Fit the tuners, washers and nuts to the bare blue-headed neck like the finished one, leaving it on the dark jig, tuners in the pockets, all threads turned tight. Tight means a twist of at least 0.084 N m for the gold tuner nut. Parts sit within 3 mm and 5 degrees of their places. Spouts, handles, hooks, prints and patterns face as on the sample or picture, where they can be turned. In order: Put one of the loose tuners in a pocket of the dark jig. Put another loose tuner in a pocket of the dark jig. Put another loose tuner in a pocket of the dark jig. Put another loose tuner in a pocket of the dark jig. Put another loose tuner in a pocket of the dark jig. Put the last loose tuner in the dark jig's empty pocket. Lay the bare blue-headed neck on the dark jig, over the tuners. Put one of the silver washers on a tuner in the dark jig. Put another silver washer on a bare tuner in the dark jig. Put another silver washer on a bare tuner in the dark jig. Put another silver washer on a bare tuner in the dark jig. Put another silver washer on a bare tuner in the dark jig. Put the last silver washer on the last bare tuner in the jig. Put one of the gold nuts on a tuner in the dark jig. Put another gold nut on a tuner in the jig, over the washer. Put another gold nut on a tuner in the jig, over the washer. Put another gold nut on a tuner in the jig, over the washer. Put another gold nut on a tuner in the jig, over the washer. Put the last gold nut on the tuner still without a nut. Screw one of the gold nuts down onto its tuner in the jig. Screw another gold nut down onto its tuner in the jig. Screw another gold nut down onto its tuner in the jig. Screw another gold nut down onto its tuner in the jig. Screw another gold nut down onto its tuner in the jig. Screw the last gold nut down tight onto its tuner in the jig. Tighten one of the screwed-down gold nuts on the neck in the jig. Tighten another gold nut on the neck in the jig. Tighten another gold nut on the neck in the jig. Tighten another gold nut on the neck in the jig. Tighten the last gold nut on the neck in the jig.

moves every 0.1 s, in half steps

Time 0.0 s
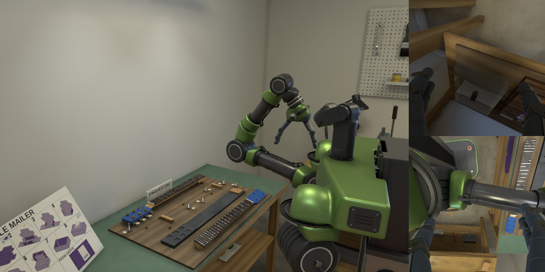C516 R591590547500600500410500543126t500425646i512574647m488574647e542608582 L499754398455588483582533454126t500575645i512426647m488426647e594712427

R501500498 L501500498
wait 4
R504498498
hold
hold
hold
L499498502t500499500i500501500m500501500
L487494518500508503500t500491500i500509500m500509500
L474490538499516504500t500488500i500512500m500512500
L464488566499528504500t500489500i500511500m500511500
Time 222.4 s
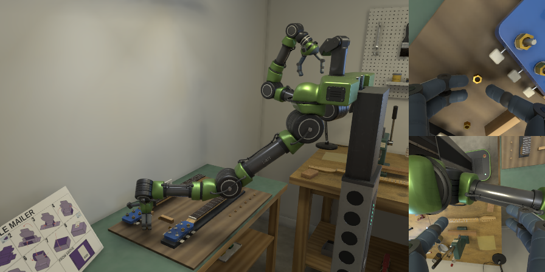C516 R640531671512598487419517555090t500446646i512553647m488553647e600559710 L438696569499600507489493599023t500521630i512480631m488480631e527634548

L504510501
L504512501
L503514500
L503512500
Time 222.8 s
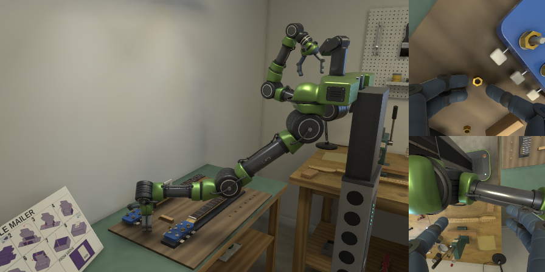C516 R640531671512598487419517555090t500446646i512553647m488553647e600559710 L438698570499600507490493599023t500521630i512480631m488480631e527633549

L503512500
L503510500
hold
L503498500
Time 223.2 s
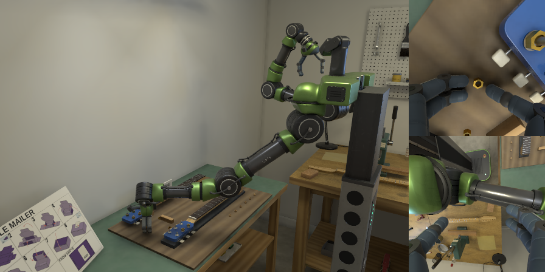C516 R640531671512598487419517555090t500446646i512553647m488553647e600559710 L438700570499600507490493599023t500521630i512481630m488481630e526633548

hold
Lm500499501
hold
Li500499501
hold
Lt500496499i500503500m500503500
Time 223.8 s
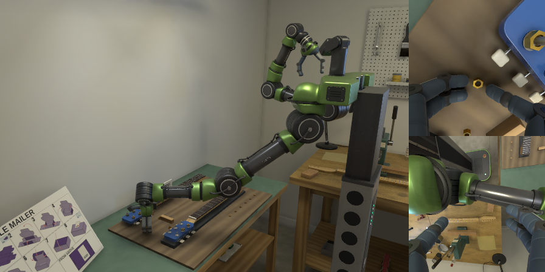C516 R640531671512598487419517555090t500446646i512553647m488553647e600559710 L438700570499600507490493599023t500521630i512480631m488480631e527633549

Lt500495500i500505500m500505500
Lt500495500i500505500m500505500
Lt500495500i500505500m500505500
Lt500495500i500505500m500505500
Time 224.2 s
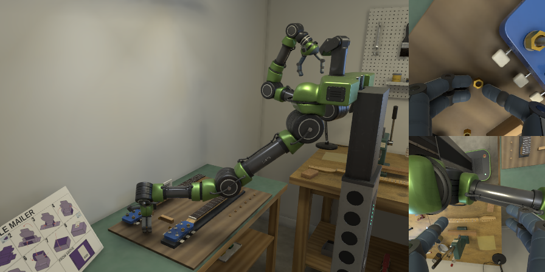C516 R640531671512598487419517555090t500446646i512553647m488553647e600559710 L438700569499600507490493599013t500515630i512485631m488485631e527633548

Lt500495500i500505500m500505500
Lt500495500i500505500m500505500
Lt500501500i500500499m500505500
Li500500499m500505500
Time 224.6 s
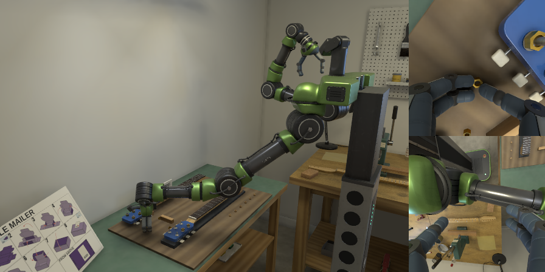C516 R640531671512598487419517555090t500446646i512553647m488553647e600559710 L438699570499600507490493599005t500512630i512488631m488491631e527633548

Lt500499499i500501499m500502500
Lt500496498i500503499m500500499
Lt500494498i500504499m500500499
hold
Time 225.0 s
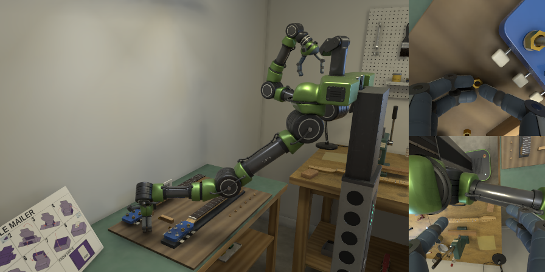C516 R640531671512598487419517555090t500446646i512553647m488553647e600559710 L438700570499600507490493599003t500510629i512488631m488493630e527633548

Lt500497499
Lt500498499
Li500505498
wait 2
L503492500
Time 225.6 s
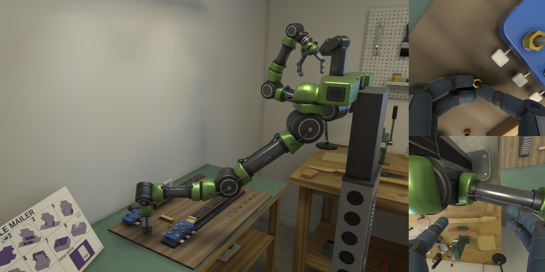C516 R640531671512598487419517555090t500446646i512553647m488553647e600559710 L438699570499600507490493599001t500509628i512488631m488493630e527633548

L503484500
L503476500
L507468498
L523464485500496500500
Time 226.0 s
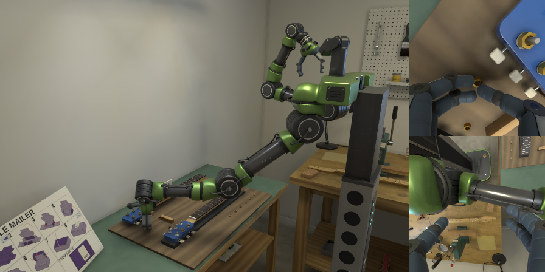C516 R640531671512598487419517555090t500446646i512553647m488553647e600559710 L438696569499600507490493599001t500509629i512488631m488493630e527634548

L545462469500494500500
L576458447500486500500
L599450429500482500500
L616444416500476497500
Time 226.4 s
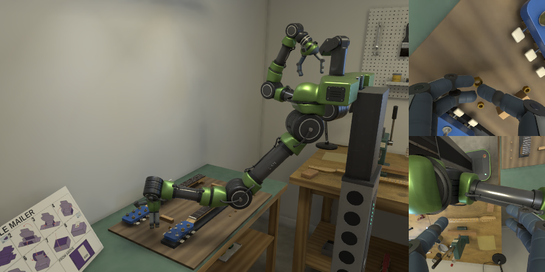C516 R640531671512598487419517555090t500446646i512553647m488553647e600559710 L449690561498600507483493598001t500509629i512488631m488493630e537644546

L625440411500474497500
L626444409500474497500
L623454414500474497500
L599480429500480497500
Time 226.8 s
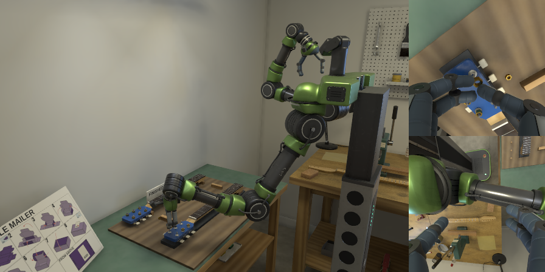C516 R640531671512598487419517555090t500446646i512553647m488553647e600559710 L468681547498600507469493595001t500509629i512488631m488493630e553655541

L573504447500486497500
L544514470
L521510485500496500500
L508504496500498500500
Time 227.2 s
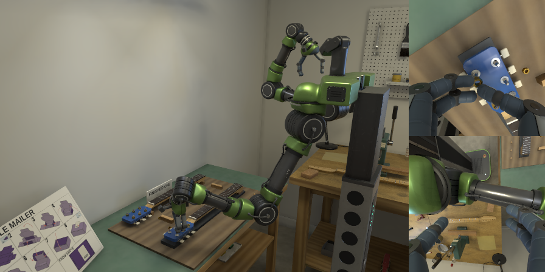C516 R640531671512598487419517555090t500446646i512553647m488553647e600559710 L475683542498600507464493593001t500509629i512488631m488493630e561659540

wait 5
L503498500
hold
hold
L503500500
L503506500
